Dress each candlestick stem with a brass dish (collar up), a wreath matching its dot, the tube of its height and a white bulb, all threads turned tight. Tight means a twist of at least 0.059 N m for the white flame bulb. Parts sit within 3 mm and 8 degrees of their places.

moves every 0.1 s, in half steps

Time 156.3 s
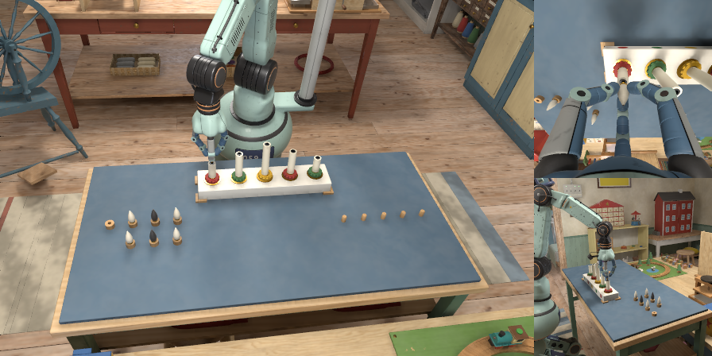C544 R473694469501600501594499465013t500486646i513508646m488507646e503588537

R500510498
R500508500
R500508500
R500500500
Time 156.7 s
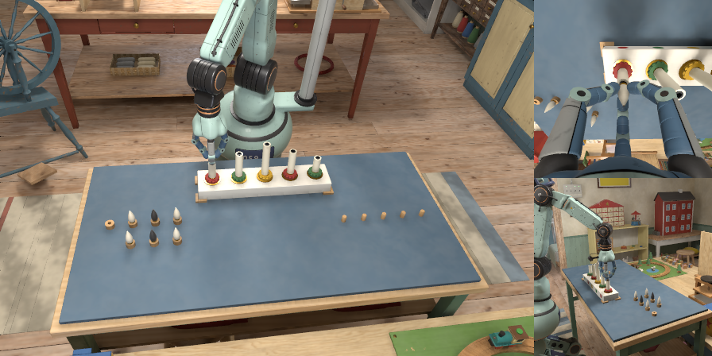C544 R474695468501600501594499465013t500486646i513508645m488507646e503588536

hold
hold
hold
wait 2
R500500500500508500500
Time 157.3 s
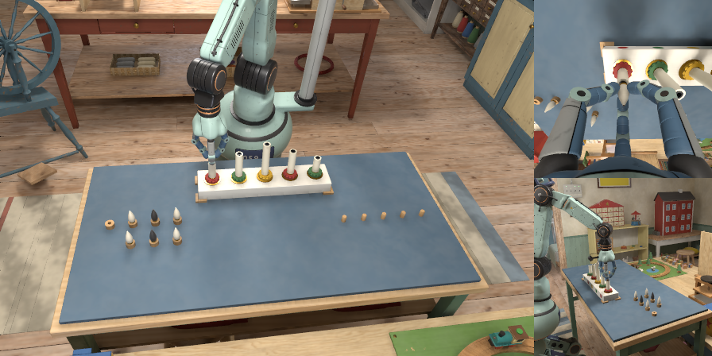C544 R474695468501600501594499465013t500486646i513508646m488507646e503588536

R500500500500546500500
R500500500500588500500
R500500500500606502500
R500500500500610502500
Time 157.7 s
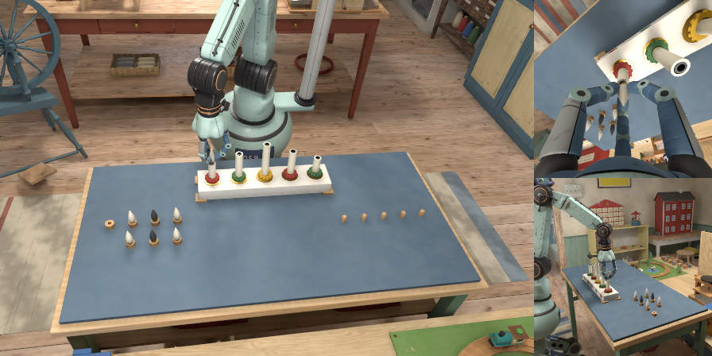C544 R473695468500600501562500421013t500486646i513507646m488507646e503588536

R502500500500610500500
R502500500500608500500
R500500500500608500500
R502500500498610500500t500509495i491493495m510494495
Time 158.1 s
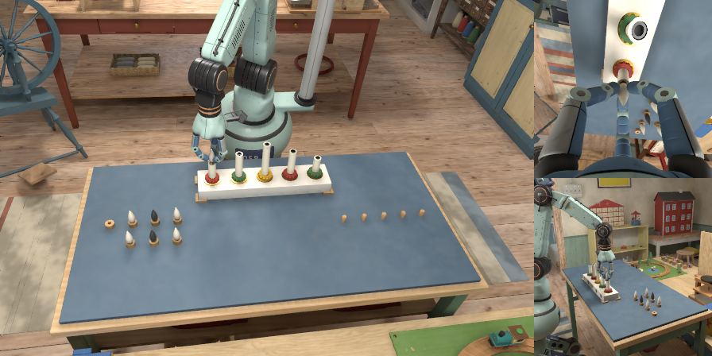C544 R474695468500600501483500402013t500486646i513507645m488507646e503588537

R502500500498610500500
R502500500500610498500
R502500500500608498500
R502498500500612500500
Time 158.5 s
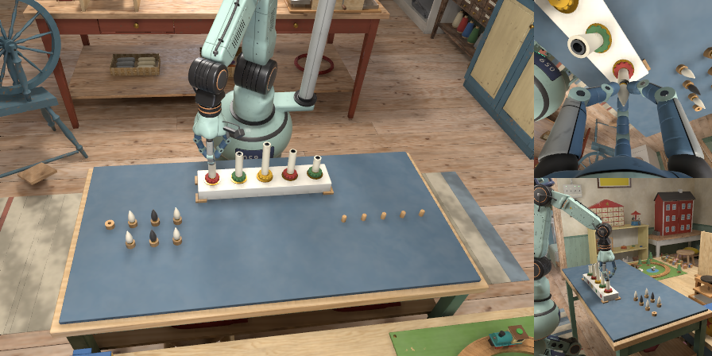C544 R474696469500600500410500456013t500486646i513507646m488507646e503588537

R502498500500610500500
R502500498500608498500
R502500498500610498500
R502498498500610500500
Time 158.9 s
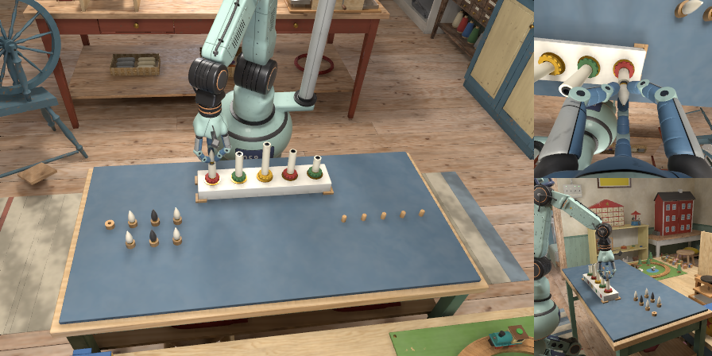C544 R474696469500600500404500527013t500486645i514507646m488507646e503588537

R500500498500610500500
R500500498500610500500
R500498498500610500500
R500500498500608500500
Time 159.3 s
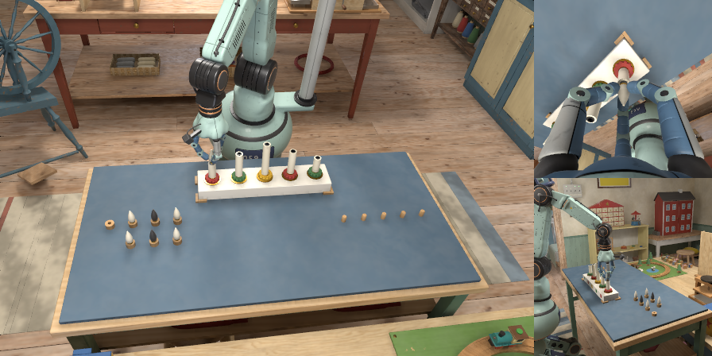C544 R474696468500600500465500594013t500486645i514507646m488507646e503588537

R500500498500610498500i489494494m509492495
R500498498500602500500t500506497i492495496m507494496
R500500500500562500500t500502499i497498499m502498499
R500500500500518500500t500499500i501500500m499501500
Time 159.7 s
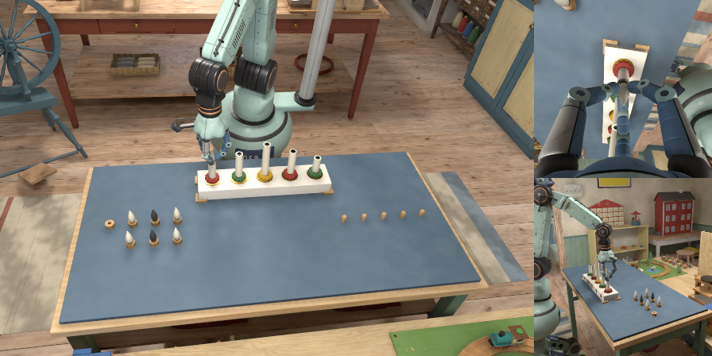C544 R474696468500600500523500597014t500485646i514507646m488507646e503588537

R498498500500490500500t500497500i503502500m497502500
R500500500500474500500
R500500500500438500500
R500500500500404500500t500499500i501500500m498501500
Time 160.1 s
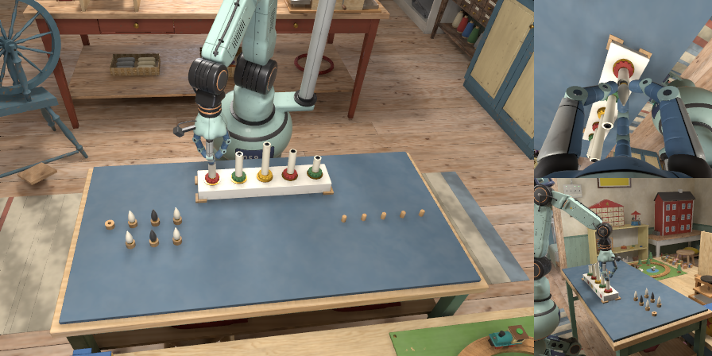C544 R474695468500600500488500599020t500483646i517509646m485509646e503588537

R500500500500390500500t500498500
R500500500498386500500i500501500
R500500500498384500500t500498501i500501501
R500500502500384502500
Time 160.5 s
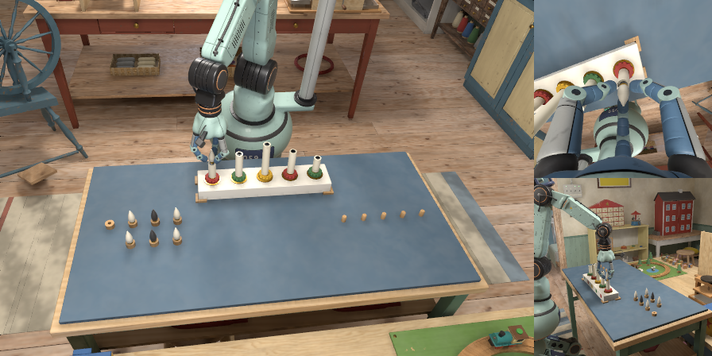C544 R474695468500600500416500555023t500481646i517510646m484510646e503588537

R500500500500382502500m499500500
R500500500500386500500
R500500500500386500500
R500500500500386500500
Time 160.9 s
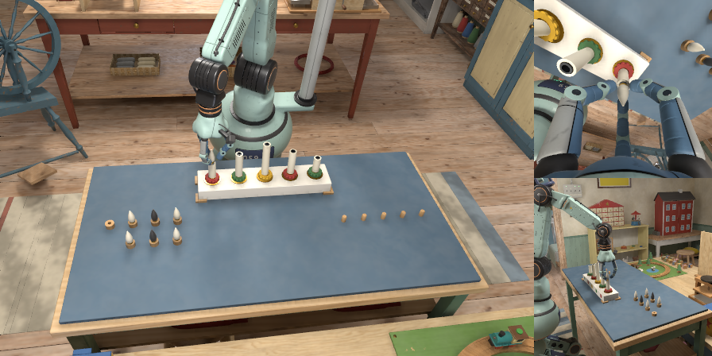C544 R474695468500600500404500470024t500480647i517510647m483510646e503588537

R500500500500384500500
R500500500500386500500
R500500500500386500500
R500500500500386502500
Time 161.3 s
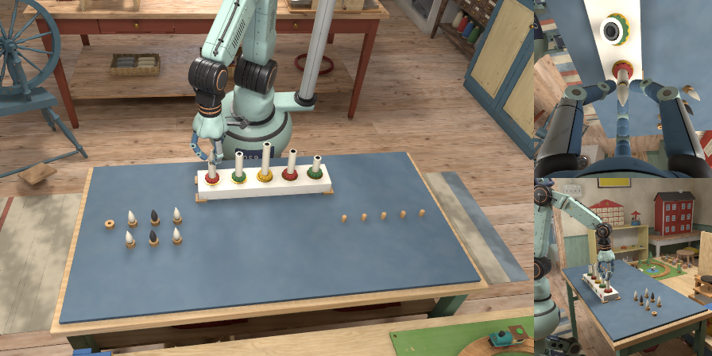C544 R474695468500600500451500413024t500480647i517510647m483510646e503588537

R500500500500384502500
R500500500500384500500
R500500500500386500500
R500500500500388500500
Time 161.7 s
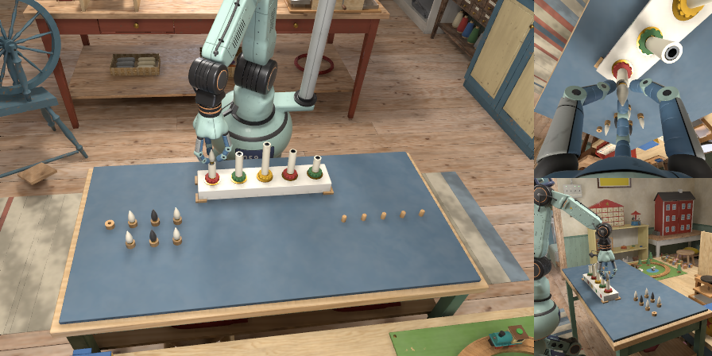C544 R474695468500600500546500411024t500480647i517510647m483510646e503588537

R500500500500386500500
R500500500500384502500
R500500500500384502500
R500500500500384500500
